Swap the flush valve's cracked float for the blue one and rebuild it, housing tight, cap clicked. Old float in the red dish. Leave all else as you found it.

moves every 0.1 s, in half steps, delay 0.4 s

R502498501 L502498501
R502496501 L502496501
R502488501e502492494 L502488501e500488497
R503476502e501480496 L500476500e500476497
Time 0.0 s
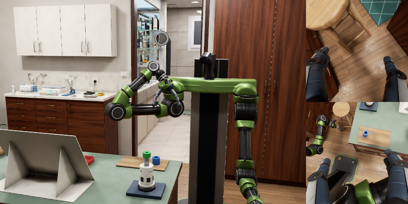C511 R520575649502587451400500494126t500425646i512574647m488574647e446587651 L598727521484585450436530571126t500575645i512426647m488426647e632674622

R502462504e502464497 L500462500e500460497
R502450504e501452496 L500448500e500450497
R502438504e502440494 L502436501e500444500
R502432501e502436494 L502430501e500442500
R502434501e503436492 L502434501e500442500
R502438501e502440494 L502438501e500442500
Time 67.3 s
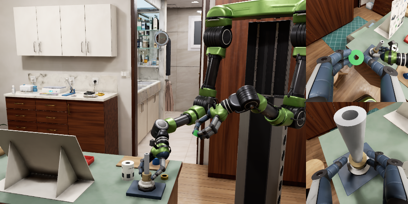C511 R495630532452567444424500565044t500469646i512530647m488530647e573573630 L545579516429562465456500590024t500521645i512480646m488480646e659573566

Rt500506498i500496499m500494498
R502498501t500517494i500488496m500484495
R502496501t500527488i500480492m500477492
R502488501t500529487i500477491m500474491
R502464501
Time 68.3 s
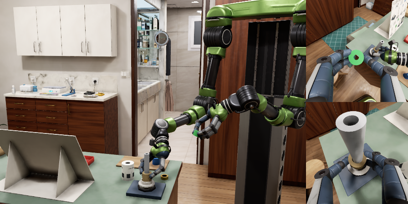C511 R495628532452567443424500565031t500477644i512524646m488525646e573573630 L545579516429562465456500590024t500521645i512480646m488480646e659573566

R500388500
R498392503
R478408519500506500500
R454430540500514500500
R425462561500522500500
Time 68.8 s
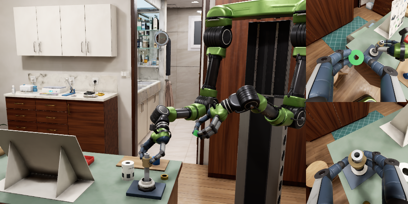C511 R495610532452567444424500565031t500476644i512524646m488525646e574574632 L545579516429562465456500590024t500521645i512480646m488480646e659573566

R405486578500528500500
R394502585500532500500
R390508590500534500500
R389508591500534500500
R389508591502534501500
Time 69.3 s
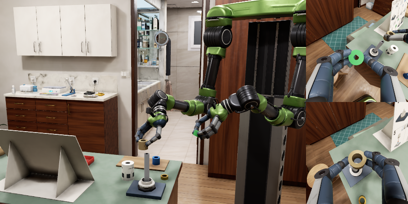C511 R489594537449567446427500569031t500476644i512524646m488525646e572573631 L545579516429562465456500590024t500521645i512480646m488480646e659573566

R389510591502534501500
R388510590500536503500
R388510590500536503500
R388510590500536500500
R388508590500534500500
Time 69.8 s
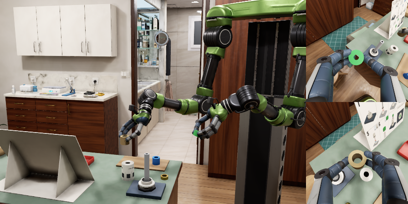C511 R467595554439567458444500583031t500477644i512524646m488525646e567572632 L545579516429562465456500590024t500521645i512480646m488480646e659573566

R389508591500534500500
R389508591502534501500
R388508590502534501500
R388508590502534501500
R388508590500534500500
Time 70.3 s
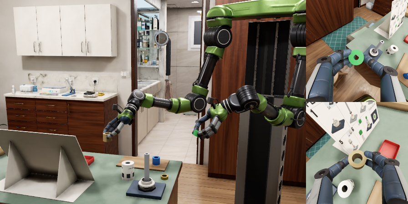C511 R445597571431567473464500593031t500477644i512524646m488525646e558570633 L545579516429562465456500590024t500521645i512480646m488480646e659573566

R392508588500534500500
R398508583500532500500
R420504567502526501500
R444502550502518501500
R463500532500514503500
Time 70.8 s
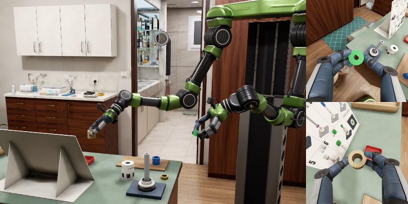C511 R423600589427567490486500599031t500477644i512524646m488525646e545564634 L545579516429562465456500590024t500521645i512480646m488480646e659573566

R475498523
R483498515500506500500
R493498510500504500500
hold
hold
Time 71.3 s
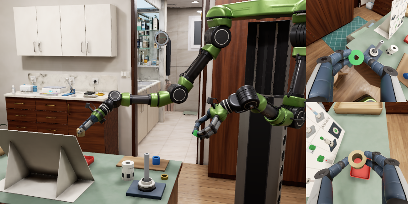C511 R407601602426567502502500600031t500477644i512524646m488525646e534557634 L545579516429562465456500590024t500521645i512480646m488480646e660573566

hold
hold
hold
hold
R503496500
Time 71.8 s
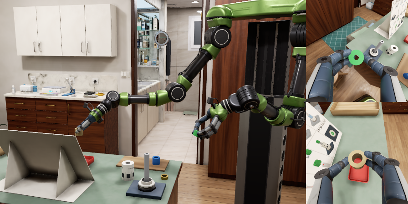C511 R404602604426567504505500600031t500477644i512524646m488525646e532556635 L545579516429562465456500590024t500521645i512480646m488480646e660573566

Rt500526489i500476491
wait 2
R503500500 L504502501
R503510500e498514499 L504514501e498514499
R504528501e498532499 L503532500e498532499
R504548501e498548499 L503550500e498548499
R504564501e497554498 L503566500e500556500
R503564500e496554499 L502564501e500558500
R503562500e496554499 L502564501e500558500
R503554500e497554498 L502556501e498558499
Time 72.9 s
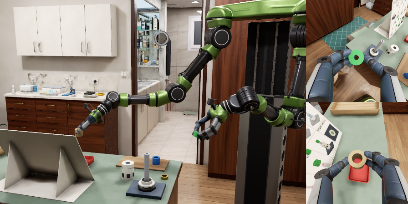C511 R404603604426567504505500600031t500476644i512524646m488525646e532557634 L545581516429562465456500590024t500521645i512480646m488480646e660575566

R503556500e497556498 L504556501e498558499
R503554500e498556499 L504556501e498558499
R503554500e498556499 L504554501e498558499
R502544501e498556499 L503546500e495556496
R503530502e500546500 L503530500e495544496
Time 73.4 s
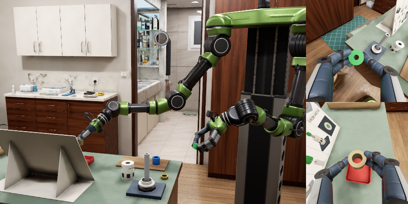C511 R404616604426567504505500600031t500476644i512524646m488525646e532568634 L545593516429562465456500590024t500521645i512480646m488480646e660586566

hold
hold
hold
R503498500
hold
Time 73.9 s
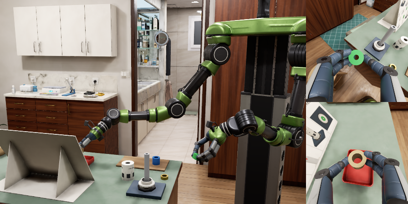C511 R404626604426567504505500600031t500476644i512524646m488525646e532579634 L545603516429562465456500590024t500521645i512480646m488480646e660597566

hold
R502534497501500498500
R504566495502500497500
R505584496
R504574498
R503548502 Lt500475490m500526488
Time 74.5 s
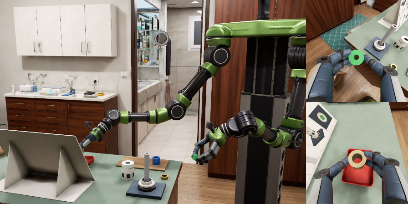C511 R404626604426567504505500600031t500476644i512524646m488525646e532581634 L545604516429562465456500590024t500521645i512480646m488480646e660598566

R503524502
hold
hold
hold
L502500501
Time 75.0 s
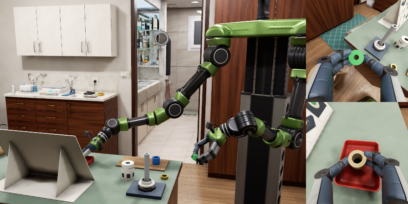C511 R404640604427568505505499600031t500476644i512524646m488525646e529578633 L545604516429562465456500590024t500521645i512480646m488480646e659598566

Rt500520493i500481493m500481494
Rt500507498i500493498m500493498
R503496500t500499500i500501500m500501500
Rt500498500i500502500m500502500
Rt500497500i500503500m500504500
R503492500t500497500i500504500m500504500
R504484501t500495500i500505500m500505500
R507452500m500504500
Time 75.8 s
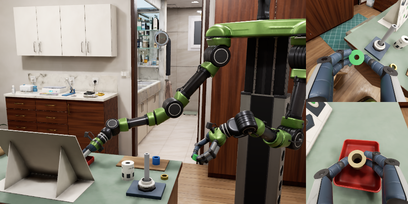C511 R404640604427568505505499600033t500475645i512525646m488526647e528578633 L545604516429562465456500590024t500521645i512480646m488480646e660598566

R517420501t500497501m500502500
R551412496502502501500t500498501
R590422494502504501500
R627446492500506503500
R646462491500508503500
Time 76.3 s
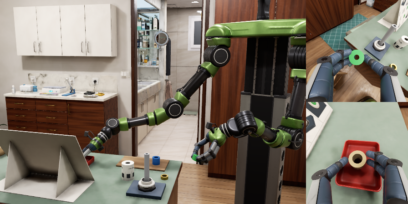C511 R405639604427568505505499600044t500469645i512530646m488531647e529578634 L545604516429562465456500590024t500521645i512480646m488480646e660598566

R656476491500510503500 Lt500474489m500524489
R659482491500510503500
R660486489499510502500
R660490489499510502500
R660494489499510502500
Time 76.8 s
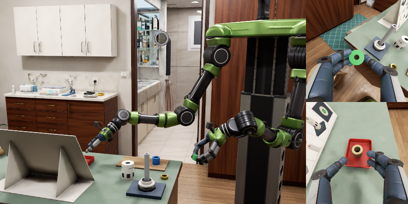C511 R420625602426567507508498600047t500467646i512531646m488532647e547591635 L545604516429562465456500590024t500521645i512480646m488480646e660598566

R661498488500510503500
R660502489500510503500
R660506489500510503500
R659512491500510503500
R659516491500510503500
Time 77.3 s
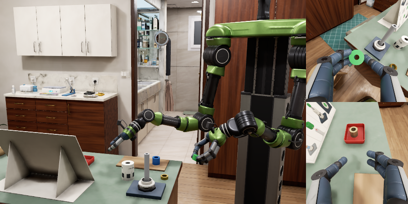C511 R451623600426567511514499599047t500467646i512531646m488532647e575599639 L545604516429562465456500590024t500521645i512480646m488480646e659598566

R656520491500508503500
R656522491499508502500
R654524490499508502500
R649524491499508502500
R625520492499508502500
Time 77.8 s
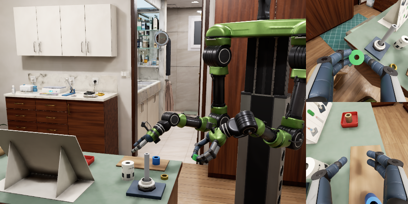C511 R481624598426565517521499598047t500467646i512531646m488532647e599600651 L545604516429562465456500590024t500521645i512480646m488480646e659598566

R595514495499506502500
R558508500
hold
R512502501500502500500
R504500501
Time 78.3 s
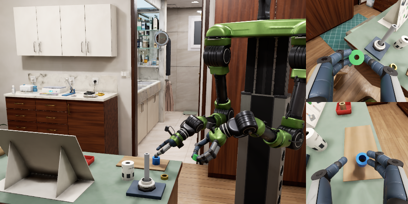C511 R510629596426565520526499597047t500467646i512531646m488532647e608595670 L545604516429562465456500590024t500521645i512480646m488480646e659598566

hold
hold
hold
hold
hold
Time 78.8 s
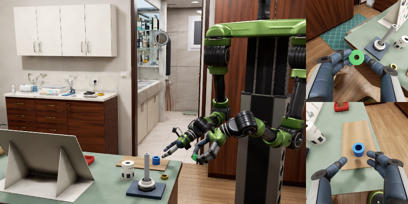C511 R517630595427564522528500596047t500467646i512531646m488532647e607594675 L545604516429562465456500590024t500521645i512480646m488480646e659598565

hold
hold
R476518512t500497500i500503500m500503500
R452536523
R435550528
R438548525
R457534517
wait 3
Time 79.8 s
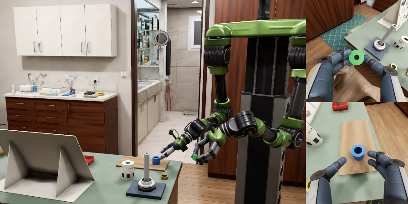C511 R512635598427564522528499596052t500465646i512533646m488534647e609594672 L545604516429562465456500590024t500521645i512480646m488480646e659598566

hold
hold
Lt500473488i500522491m500523490
R502500501
hold
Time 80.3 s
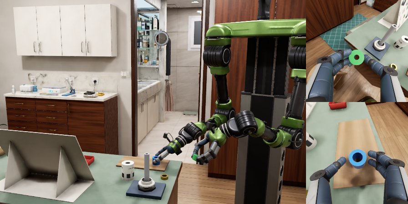C511 R506639600427564522528500596052t500465646i512534646m488534647e610595668 L545604516429562465456500590024t500521645i512480646m488480646e659598565

R502500501
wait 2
R500500500t500505500i500495500m500495500
R499502502
Rt500505500m500495500
Rt500505500i500495500m500495500
Rt500505500i500495500m500495500
Rt500505500m500495500
Rt500505500i500495500m500495500
Rt500501500i500501500m500498500
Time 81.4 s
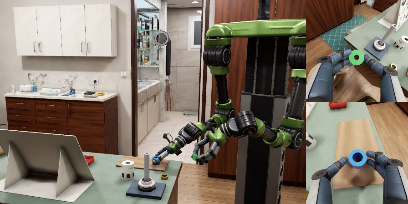C511 R506639600427564522528500596044t500469646i512530646m488530647e610595668 L545604516429562465456500590024t500521645i512480646m488480646e659598566

Rt500511496i500492498m500492498
R502498501t500522491i500484495m500484495
R502496501t500530486i500476491m500477491
R501486498t500527488i500477492m500476491
R501456496500496500500t500524491i500478493m500477492
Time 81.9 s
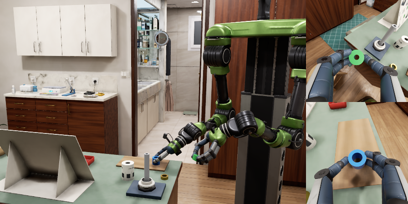C511 R506640600427564522528500596036t500473646i512526647m488526647e611595667 L545604516429562465456500590024t500521645i512480646m488480646e659598566

R499422484500492500500t500517494i500483495m500482494
R495406461500478500500
R491406433500464500500
R487416412500452500500
R486422401500448500500
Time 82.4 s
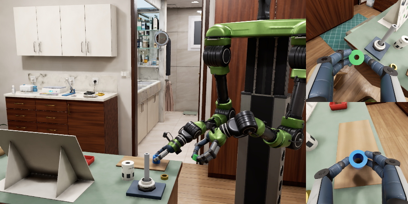C511 R506636599426564521527500596031t500477644i512525646m488525647e611595668 L545604516429562465456500590024t500521645i512480646m488480646e659598566

R484424397498446499500t500519493i500482494m500481493
R484426397500444497500t500522492i500479493m500478492
R484426397500444497500t500525490i500477492m500476491
R484428397500444497500t500526490i500476492m500475491
R484428397498444499500
